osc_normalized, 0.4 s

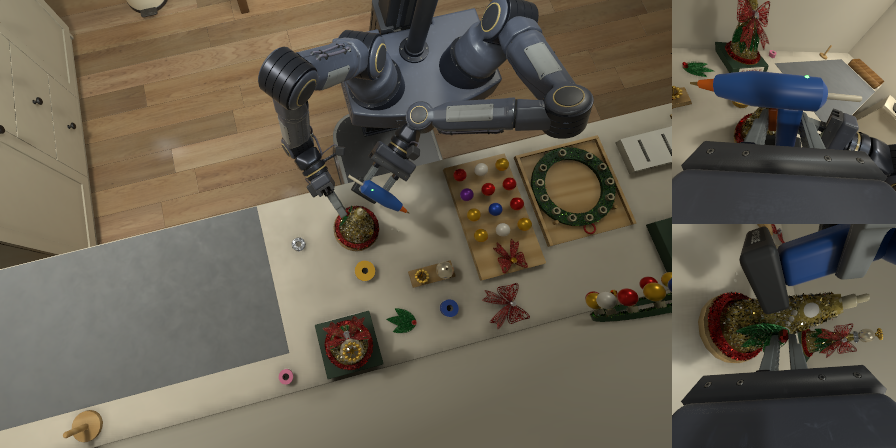R 409 -335 943, 87 34 -37, 43 -12 90, 13. L 397 -255 1022, 57 -70 -43, -61 -71 34, 41. Base. Camera 690 -419 2039, -22 5 -97, 24 97 0

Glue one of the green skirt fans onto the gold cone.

[-0.003, -0.006, 0.000, 0.001, 0.003, -0.007, 0.50, -0.003, 0.001, 0.002, 0.000, 0.000, 0.000, 0.31, 0.000, 0.000, 0.000]
